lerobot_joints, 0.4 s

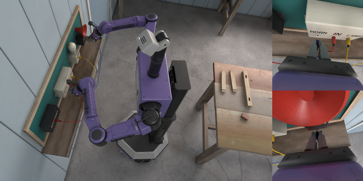R joints 104 109 68 119 -103 -55 -136, 472 -519 153, 65 -12 -75, -18 -98 0, 12. L joints 77 19 94 101 14 91 42, 555 -47 156, 61 -17 -77, -27 -96 0, 13. Torso joints 756. Base. Camera 249 661 1417, -9 -49 -87, -100 4 8
{"right_j1.pos": 104.0, "right_j2.pos": 109.4, "right_j3.pos": 68.3, "right_j4.pos": 119.1, "right_j5.pos": -102.8, "right_j6.pos": -55.1, "right_j7.pos": -135.7, "right_grip.pos": 13, "left_j1.pos": 76.8, "left_j2.pos": 19.4, "left_j3.pos": 94.5, "left_j4.pos": 101.0, "left_j5.pos": 14.1, "left_j6.pos": 91.3, "left_j7.pos": 41.8, "left_grip.pos": 13, "t1.pos": 755.8, "forward.pos": 0.0, "left.pos": 0.0, "turn_left.pos": 0.0}

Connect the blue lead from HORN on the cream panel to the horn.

{"right_j1.pos": 104.1, "right_j2.pos": 108.4, "right_j3.pos": 68.1, "right_j4.pos": 118.4, "right_j5.pos": -103.1, "right_j6.pos": -55.1, "right_j7.pos": -134.6, "right_grip.pos": 0, "left_j1.pos": 76.7, "left_j2.pos": 18.7, "left_j3.pos": 94.7, "left_j4.pos": 99.4, "left_j5.pos": 14.8, "left_j6.pos": 91.2, "left_j7.pos": 41.4, "left_grip.pos": 0, "t1.pos": 755.8, "forward.pos": 0.0, "left.pos": 0.0, "turn_left.pos": 0.0}
